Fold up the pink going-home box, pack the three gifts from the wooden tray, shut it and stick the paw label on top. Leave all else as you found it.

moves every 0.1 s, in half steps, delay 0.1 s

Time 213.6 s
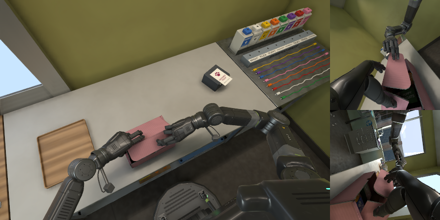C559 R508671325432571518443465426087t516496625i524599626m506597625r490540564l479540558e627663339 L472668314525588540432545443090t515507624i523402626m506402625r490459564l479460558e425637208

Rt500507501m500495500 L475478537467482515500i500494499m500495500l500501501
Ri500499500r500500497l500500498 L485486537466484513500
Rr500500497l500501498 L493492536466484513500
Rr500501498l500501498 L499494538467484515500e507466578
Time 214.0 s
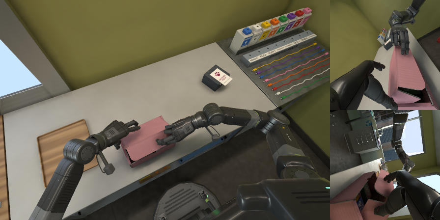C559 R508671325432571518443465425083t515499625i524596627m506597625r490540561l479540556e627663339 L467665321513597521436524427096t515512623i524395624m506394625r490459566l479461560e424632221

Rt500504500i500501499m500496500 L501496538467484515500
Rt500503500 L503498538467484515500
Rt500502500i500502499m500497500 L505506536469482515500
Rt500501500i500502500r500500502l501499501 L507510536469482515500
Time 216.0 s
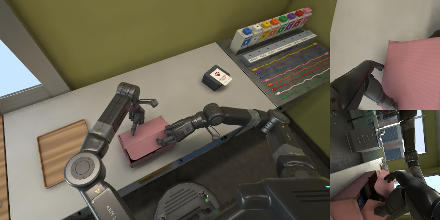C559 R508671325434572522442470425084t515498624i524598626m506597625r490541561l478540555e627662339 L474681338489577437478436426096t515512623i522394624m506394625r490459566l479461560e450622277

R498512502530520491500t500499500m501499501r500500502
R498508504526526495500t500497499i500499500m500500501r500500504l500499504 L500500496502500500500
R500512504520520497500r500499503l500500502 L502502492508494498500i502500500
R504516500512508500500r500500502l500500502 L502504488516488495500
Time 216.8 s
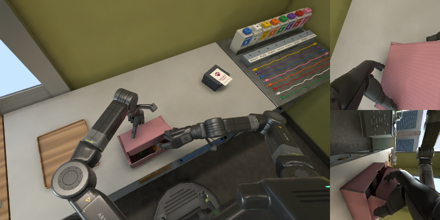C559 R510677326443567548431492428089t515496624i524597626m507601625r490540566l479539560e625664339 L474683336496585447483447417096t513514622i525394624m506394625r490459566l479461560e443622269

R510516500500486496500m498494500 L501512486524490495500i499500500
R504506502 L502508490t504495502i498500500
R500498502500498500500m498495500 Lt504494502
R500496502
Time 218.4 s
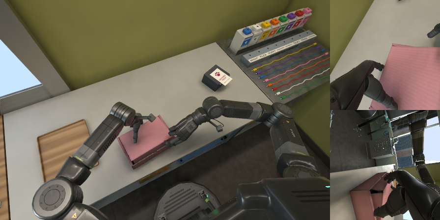C559 R516675328443581516454484413086t515496624i524597626m504595626r490540566l479539560e628653343 L474685334503593464492464407096t516511623i523395625m506394625r490459566l479461560e436624259

R535462539484510499500m502502500 L499510486520488499500
R548482558482524509500 L502512490524492499500t503497501e481506463
R558494564483532515500 L504512490524494499500
R564498562485534517500 L506508492520496499500t502499501i500499500
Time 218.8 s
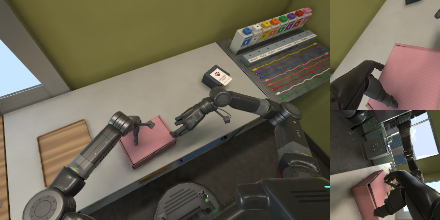C559 R523670337444582511446474420086t515496624i524597626m506596626r490540566l479539560e633650342 L474687333507597476498476403096t516509624i524395625m506394625r490459566l479461560e432625253

R566500558485534517500 L504508492514498499500t502500500i500498499
R568502555485534517500e582488451 L502504496510498500500
R568502555485532517500 L498490500t502500500i500499500
R568500555485532515500 L496472502504500500500t502500500
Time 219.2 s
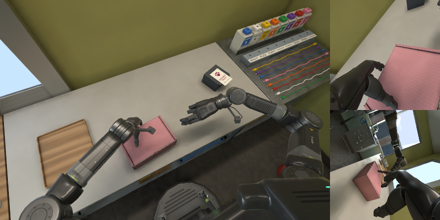C559 R536670349438577516433459437086t515496624i524597626m506597626r490540566l479539560e650650333 L474687332507599484500484401096t516510624i524394624m506394625r490459566l479461560e430626249

R568500555485534515500 L490446502t502501500
R568500553485534515500 L484432501502506500500t498503499
R568502553485534517500 L480444493504518500500
R566502554485534517500 L477468483506532500500
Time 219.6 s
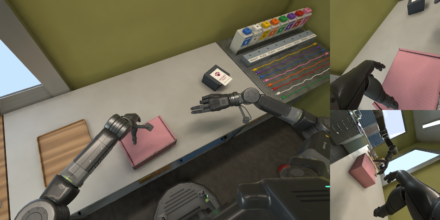C559 R550670360435572522426446459086t515496624i524597626m506597626r490540566l479539560e663646323 L472678333506599485497485401096t517511623i524394624m506394625r490459566l479461560e430624247

R566502554485534515500e533490461 L473488475506538500500t499501500
R566500554485534515500e529496461 L471492473506540500500
R566500554485532515500e525506461 L471494471506542500500
R568502553485532515500e521516461 L471494469508542500500
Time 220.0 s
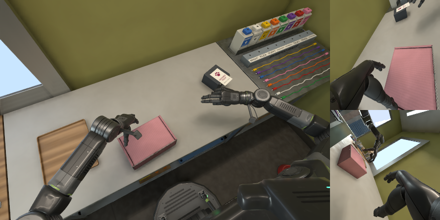C559 R563670372433568530426435482086t515496624i524597626m506597626r490540566l479539560e670644315 L467675329503599488472490404096t515513623i524394624m506394625r490459566l479461560e427624241

R568502553483534517500e515530461 L471494469508542500500
R568502553483534517500e510540460 L471494471506540500500
R566500554485534515500e505546462 L471492471506542500500
R566500554485534515500e501546466 L471494471506540500500
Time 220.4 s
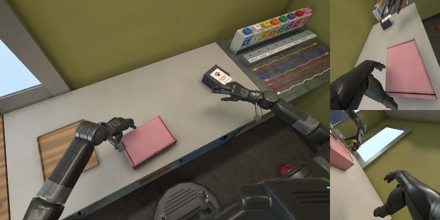C559 R576671383433565537432427506086t515496624i524597626m506597626r490540566l479539560e673649308 L462674323500600492447494416096t515512623i524394624m506394625r490459566l479461560e426626234

R566500556485534515500e497546470 L469494471506542500500
R566500556485534515500e493542474 L469496469506542500500
R566500556485534515500e491538480 L469494471506542500500
R566500554485534517500e491532484 L473494473506536502500
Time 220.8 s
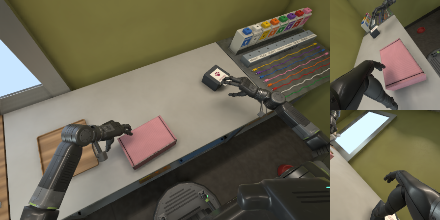C559 R589671394436563545444422529086t515496624i524597626m506597626r490540566l479539560e673658302 L456673318499600497425497434096t515512623i524394624m506394625r490459566l479461560e425628230

R564502554483534517500e490530488 L483496483504524502500
R562502554485534515500e490522494
R558514552485532515500e486526499
R546530544488526512500e482530501
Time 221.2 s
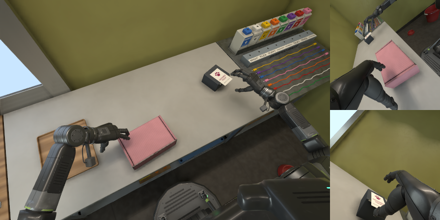C559 R602672405441561552461422548086t515496624i524597626m506597626r490540566l479539560e671663299 L453672315498600500417498445096t515512623i524394624m506394625r490459566l479461560e425628228

R523564535492516508500e464552503
R503582522
R494564510
hold
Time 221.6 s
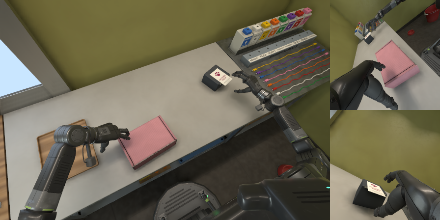C559 R606685412442561554470422556086t515496624i524597626m506597626r490540566l479539560e664673300 L453673315498600499417498445096t515512623i524394624m506394625r490459566l479461560e425628229

hold
hold
hold
hold
L498500498
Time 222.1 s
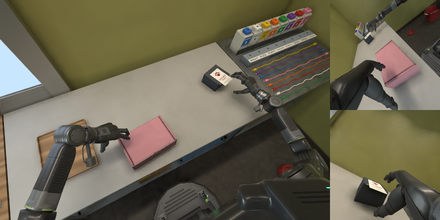C559 R606686412443561555470422555086t515496624i524597626m506597626r490540566l479539560e662675300 L453673315498600499417498445096t515512623i524394624m506394625r490459566l479461560e425628229

R498498498 L496500498
hold
hold
R498496498
hold
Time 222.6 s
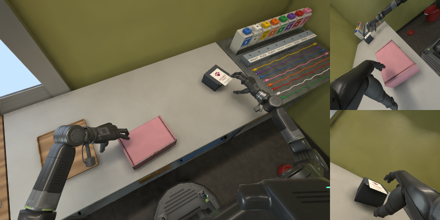C559 R606686412443561555470422555086t515496624i524597626m506597626r490540566l479539560e662675300 L453673315498600499417498445096t515512623i524394624m506394625r490459566l479461560e425628229

Rm500501500
Ri500501499m500499500
Rt500498500i497503499m499483496
Rt500495500i494506499m498459481
Rt500493499i493507499m499454462
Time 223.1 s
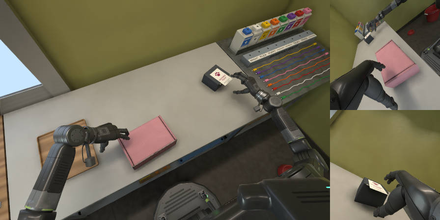C559 R606686412443561555470422555083t515494624i522599625m506585623r490540566l479539560e663675300 L453673315498600499417498445096t515512623i524394624m506394625r490459566l479461560e425628229

R500498498i494505499m501468460
Rt500497499i497502499m501487473
hold
Rm501498493
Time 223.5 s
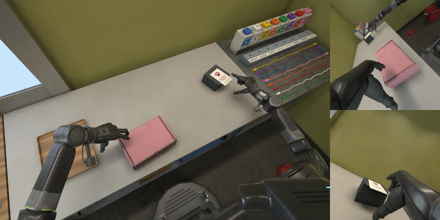C559 R606686412443561555470422555071t515488623i515604624m506544580r490540566l479539560e663675300 L453673315498600499417498445096t515512623i524394624m506394625r490459566l479461560e425628229

Rm501500495
hold
hold
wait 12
R484504511500504498500t500508502i500496501
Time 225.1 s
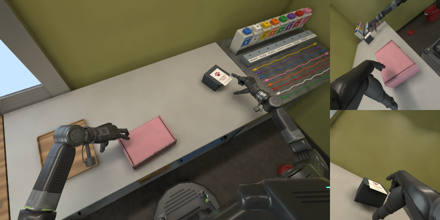C559 R606686412443561555470422555071t515488623i515603624m507544574r490540566l479539560e663675300 L453673315498600499417498445096t515512623i524394624m506394625r490459566l479461560e425628229

R469510521500506498500t500514502i500491501
R463510525t500515501i500489500
R473504521t500511500
R486498513t500509499i500497498
